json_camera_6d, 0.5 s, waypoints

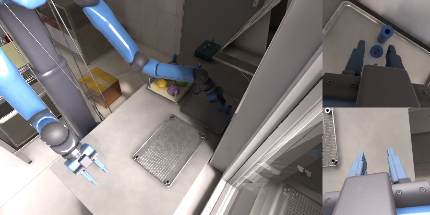R -228 249 696, 48 75 45, -57 66 -49, 42. L 327 -17 1014, 63 60 50, -27 77 -59, 42. Base. Camera 848, -1 -61 -79
{"right": {"position": [-0.228, 0.249, 0.696], "rotation": [0.664, 0.024, -0.747, -0.573, 0.659, -0.488], "gripper": 0.042}, "left": {"position": [0.327, -0.017, 1.014], "rotation": [0.730, -0.236, -0.641, -0.267, 0.766, -0.585], "gripper": 0.042}, "base": [0.000, 0.000, 0.000]}

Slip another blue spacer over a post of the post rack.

{"right": {"position": [-0.228, 0.249, 0.696], "rotation": [0.664, 0.024, -0.747, -0.573, 0.659, -0.488], "gripper": 0.042}, "left": {"position": [0.327, -0.017, 1.014], "rotation": [0.732, -0.235, -0.639, -0.264, 0.767, -0.585], "gripper": 0.017}, "base": [0.000, 0.000, 0.000]}
